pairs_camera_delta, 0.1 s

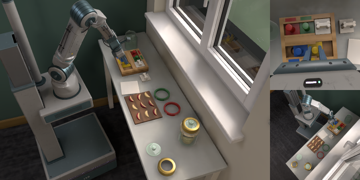R -61 -188 1623, 39 56 73, 30 67 -67, 23. Base. Camera 1079, -1 -70 -71

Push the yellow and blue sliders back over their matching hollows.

position x=-5 y=-13 z=+13 rotation rx=+0.1 ry=-0.1 rz=+0.0 grip=-5 | base forward=+0 left=+0 turn_left=+0.0
